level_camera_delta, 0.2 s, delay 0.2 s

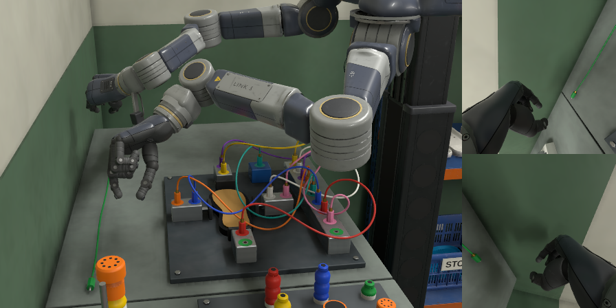R -325 419 1326, -17 64 75, -99 -10 -14, 11, tips 15 29 125, 15 65 126, 7 44 74, -10 40 66, -22 39 59. L -179 420 856, -4 78 -62, 100 8 3, 11, tips 14 -28 125, 15 -66 125, 6 -43 74, -10 -40 66, -22 -39 60. Base. Camera 593, 0 38 93, 100 0 0

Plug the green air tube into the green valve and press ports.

R500543500500499500499t500500500i500500500m500500500r500500500l500500500 L441543478477487501499t500500500i500499500m500500500r500500500l500500500 B500500500
